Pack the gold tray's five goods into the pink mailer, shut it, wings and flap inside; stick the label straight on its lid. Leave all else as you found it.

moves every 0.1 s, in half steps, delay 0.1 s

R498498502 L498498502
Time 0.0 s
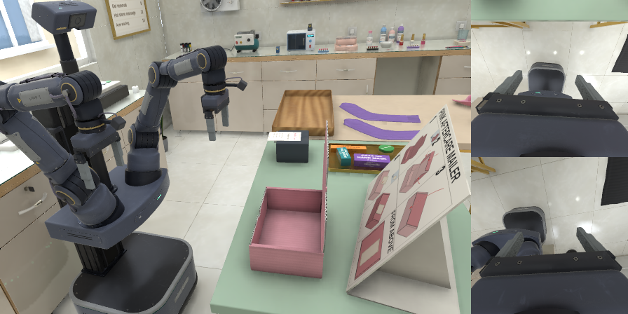C527 R408602437500600500469500405110e335554463 L479602497500600500469500405110e428563553

R498496502 L498496502
R498488502e500488500 L498488502e500490500
R498476502e500476500 L498476502e500476500
R498464502e500464500 L498464502e500464500
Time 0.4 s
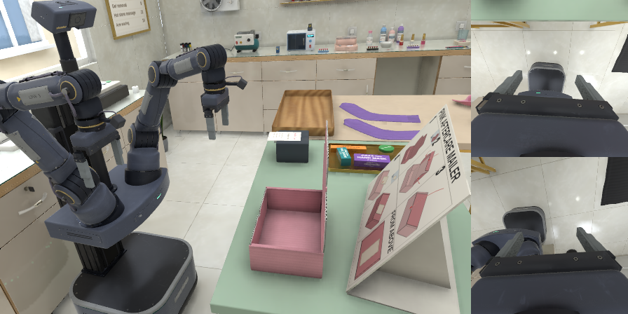C527 R408600437500600500469500405110e335554463 L479600497500600500469500405110e428563553

R498456502e502460500 L498456502e502460498
R498448502e502458498 L500448502e501460496
R500446502e502458498 L500446502e503460495
R500454502e502458500 L498454502e502460498
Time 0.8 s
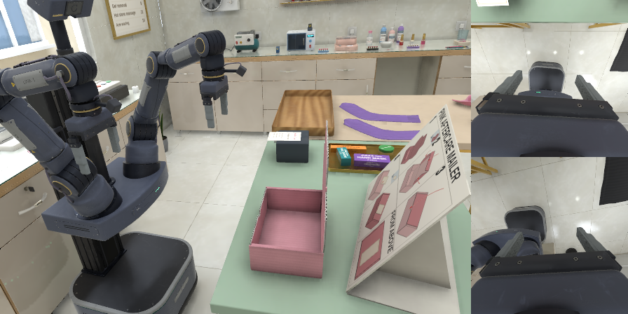C527 R408590437500600500469500405110e335545463 L480590497500600500469500405110e428554553

R498458502e502460500 L498460502e500460500
R498460502e500460500 L498460502e500458502
R498460502e500458500 L498460500e500460500
R498456502e500458500 L498456502e500458500
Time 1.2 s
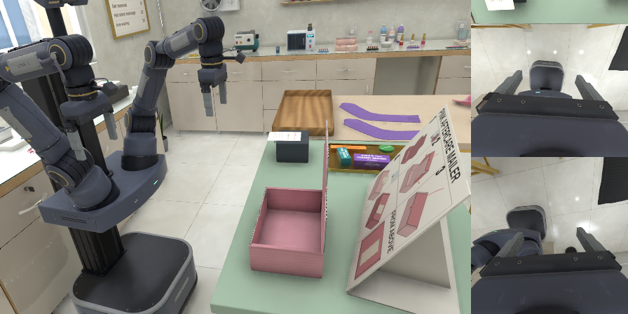C527 R408581437500600500469500405110e336536463 L479581497500600500469500405110e429545553

R498456502e500458500 L498456502e500460500
R498456502e502458500 L498456502e500460500
R498456502e502458500 L498456502e502458500
R498458502e500458500 L498458502e500458500
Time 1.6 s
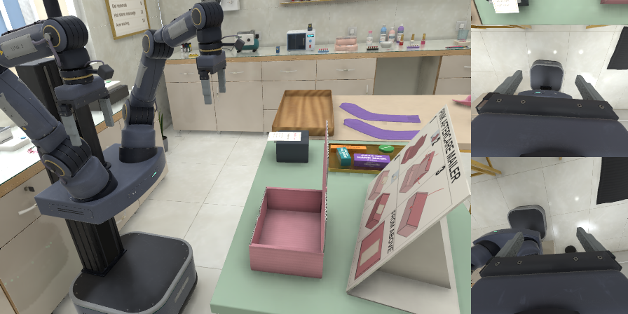C527 R408571437500600500469500405110e336527463 L479571497500600500469500405110e429536552

R498460502e500458500 L498460502e500458500
R498458502e500458500 L498458502e500460500
R498458502e500458500 L498458502e500458500
R498456502e502458500 L498456502e500458500
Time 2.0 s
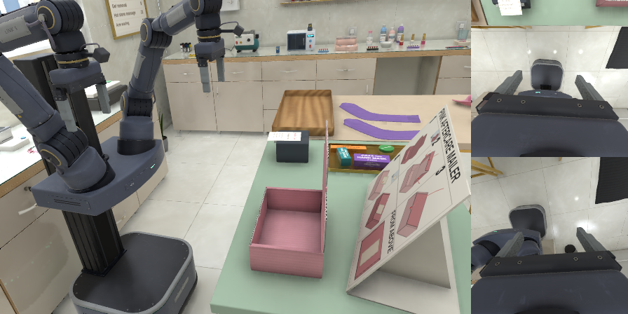C527 R408561437500600500469500405110e336516463 L479561497500600500469500405110e429525552

R498458502e502458500 L498458502e500460500
R498462502e500458500 L498462502e500458502
R498472502e500460500 L498472502e499458504
R498484502e500476500 L498484502e501474504
